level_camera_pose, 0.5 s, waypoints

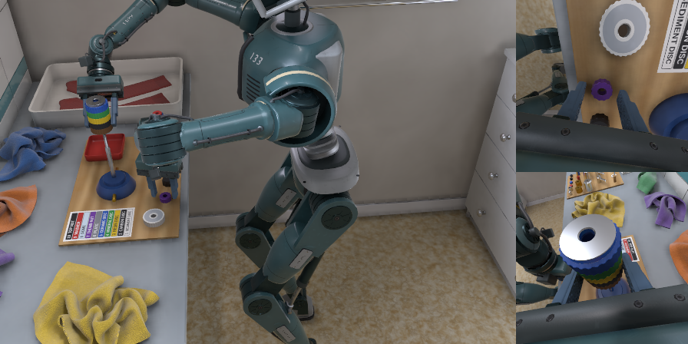R -417 776 1191, 7 58 -81, -100 -1 -9, 55. L -269 966 1132, 1 100 2, -99 1 16, 48. Base. Camera 1003, -1 62 78, 100 2 0
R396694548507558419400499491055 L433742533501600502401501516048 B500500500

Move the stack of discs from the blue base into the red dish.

R389692564507558419400499491047 L432733526504597526401501511080
